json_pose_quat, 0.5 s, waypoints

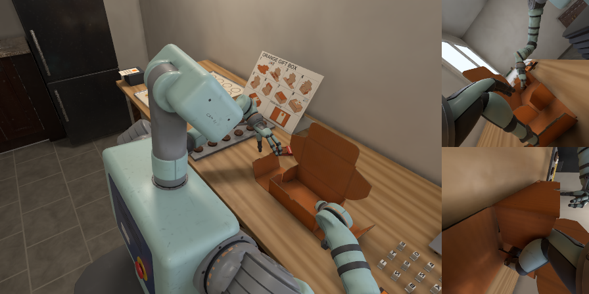R 536 -93 25, 74 -17 -65, 14 99 -10, 0, tips 12 26 103, 17 37 103, 5 38 102. L 505 200 113, 2 -42 -91, -2 91 -42, 81, tips 12 10 103, 17 -89 104, 3 -90 105. Base. Camera -104 -369 757, 45 66 -61, 82 -57 0
{"right": {"position": [0.536, -0.093, 0.025], "rotation": [0.409, 0.041, 0.909, -0.076], "gripper": 0.000, "thumb": [0.012, 0.026, 0.103], "index": [0.017, 0.037, 0.103], "middle": [0.005, 0.038, 0.102]}, "left": {"position": [0.505, 0.200, 0.113], "rotation": [0.006, -0.011, 0.976, -0.216], "gripper": 0.081, "thumb": [0.012, 0.010, 0.103], "index": [0.017, -0.089, 0.104], "middle": [0.003, -0.090, 0.105]}, "base": [0.000, 0.000, 0.000]}

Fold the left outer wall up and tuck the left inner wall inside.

{"right": {"position": [0.536, -0.095, 0.020], "rotation": [0.421, 0.042, 0.903, -0.076], "thumb": [0.015, 0.044, 0.097], "index": [0.016, 0.026, 0.098], "middle": [0.004, 0.032, 0.098]}, "left": {"position": [0.503, 0.210, 0.089], "rotation": [0.005, -0.012, 0.957, -0.289], "thumb": [0.012, 0.011, 0.104]}}
